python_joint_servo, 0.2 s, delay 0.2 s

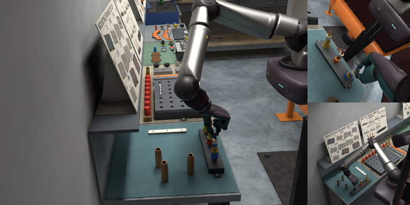R joints 17 74 59 93 134 -87 39, 396 128 141, -2 1 -100, -94 -34 2, 0, tips 11 37 124, 16 55 125, 7 45 63, -10 43 56, -22 42 51. Torso joints 876. Base. Camera 650 1075 753, -5 -89 -45, -100 8 -6
arm.servo_j([0.300, 1.293, 1.032, 1.624, 2.340, -1.523, 0.675])
arm.gripper.move(0.000)
arm.move_thumb(0.011, 0.037, 0.124)
arm.move_index(0.016, 0.055, 0.125)
arm.move_middle(0.007, 0.045, 0.063)
arm.move_ring(-0.010, 0.043, 0.056)
arm.move_little(-0.022, 0.042, 0.051)
torso.move(0.876)
base.move(0.000, 0.000, 0.000)

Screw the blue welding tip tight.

arm.servo_j([0.492, 1.277, 1.019, 1.675, 2.572, -1.237, 1.099])
arm.move_thumb(0.018, 0.045, 0.122)
arm.move_index(0.017, 0.048, 0.123)
arm.move_little(-0.021, 0.042, 0.051)
